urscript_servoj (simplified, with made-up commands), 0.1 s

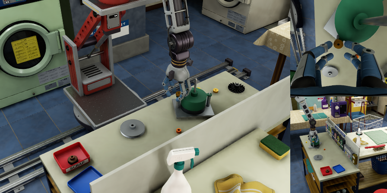R joints 5 63 95 0 22 -18, 750 -47 98, 0 0 -100, 97 23 0, 29, tips 19 -23 147, 18 23 146, -18 23 147, -18 -23 146. Torso joints 565. Base. Camera 1548 -766 911, -65 45 -61, 57 82 0
servoj([0.0825, 1.0959, 1.6611, 0.0013, 0.3867, -0.3124])
rq_move(195)
set_thumb([0.019, -0.023, 0.147])
set_index([0.018, 0.023, 0.146])
set_middle([-0.018, 0.023, 0.147])
set_ring([-0.018, -0.023, 0.146])
set_torso([0.565])
set_base([0.000, 0.000, 0.0000])

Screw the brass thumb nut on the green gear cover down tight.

servoj([0.0737, 1.1044, 1.6342, -0.0016, 0.4052, -0.8070])
rq_move(196)
